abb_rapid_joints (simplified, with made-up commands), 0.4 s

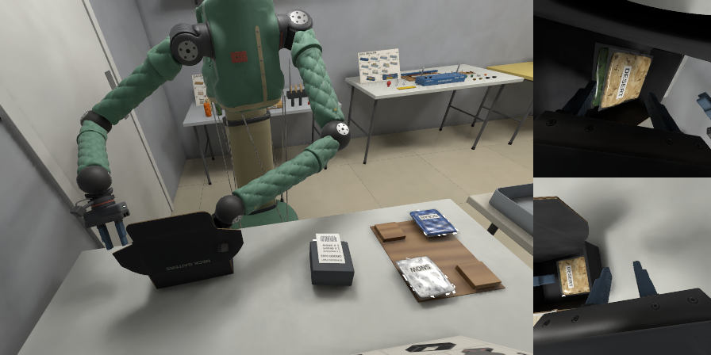R joints -15 61 5 112 52 -60 25, 640 -601 144, 50 5 -86, -9 -99 -11, 36. L joints 52 2 -81 75 74 -49 55, 682 -374 60, -7 -66 -74, -9 -74 67, 80. Torso joints 843. Base. Camera 1259 -243 709, -79 19 -58, 28 96 -8
T_ROB_R: MoveAbsJ [-14.7,60.6,4.5,111.6,52.3,-60.1,25.3], v10, fine, tool0;
T_ROB_R: g_MoveTo 36.2;
T_ROB_L: MoveAbsJ [51.9,2.4,-81.5,74.7,74.0,-48.6,54.9], v10, fine, tool0;
T_ROB_L: g_MoveTo 79.8;
Set_torso [842.6];
Set_base [0.0,0.0,0.0];

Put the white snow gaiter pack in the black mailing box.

T_ROB_R: MoveAbsJ [-14.7,60.7,4.6,111.7,52.3,-60.2,25.4], v10, fine, tool0;
T_ROB_L: MoveAbsJ [52.6,3.2,-81.8,75.8,73.9,-49.6,56.0], v30, fine, tool0;
